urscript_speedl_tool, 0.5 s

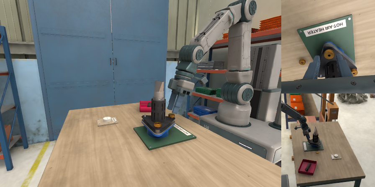R 131 169 512, -28 96 -6, 20 0 -98, 37. Camera 270, 0 20 98, 100 0 0

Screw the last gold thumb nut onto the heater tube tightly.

speedl(in_tool([-0.026, -0.152, 0.004, 0.02, 0.87, 0.55]), a=5)
rq_move(170)
